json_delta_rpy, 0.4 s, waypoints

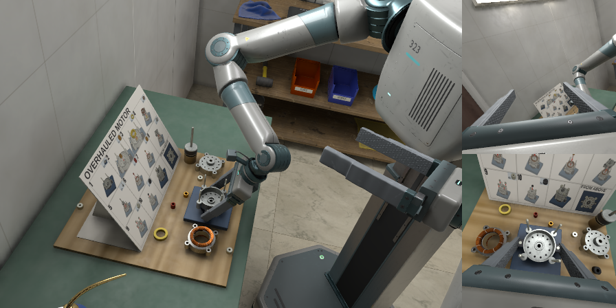R 514 -161 868, 46 -27 -84, -51 -86 0, 103. L 461 189 1391, 48 -87 -7, -85 -45 -27, 128. Base. Camera 840 540 1783, -34 -65 -68, -93 35 13

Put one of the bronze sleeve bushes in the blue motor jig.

{"right": {"position": {"x": -1.5, "y": 1.3, "z": 2.0}, "rotation": {"roll": -0.1, "pitch": -0.1, "yaw": 0.3}, "grip": 0.72}, "left": {"position": {"x": -1.1, "y": -0.2, "z": 0.6}, "rotation": {"roll": 0.0, "pitch": -0.1, "yaw": 0.0}}, "base": {"forward": 0.1, "left": 0.5, "turn_left": 0.0}}
